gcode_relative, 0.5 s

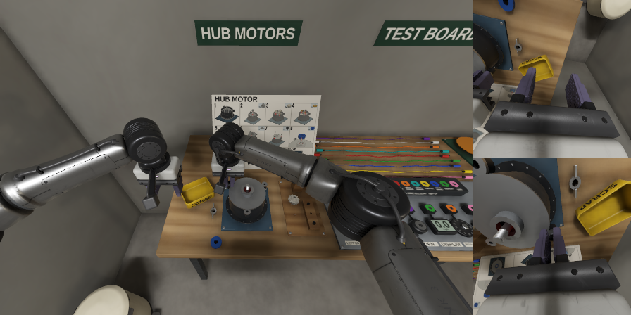R 615 24 118, 0 0 -100, 1 100 0, 8. L 537 190 184, 0 0 -100, 1 100 0, 54. Base. Head 0 46. Camera 241 0 611, 70 0 -72, 0 -100 0

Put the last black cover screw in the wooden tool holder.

T1 G91 G1 X-0.1 Y-0.5 Z5.8 A0.0 B0.0 C34.6 S0.3
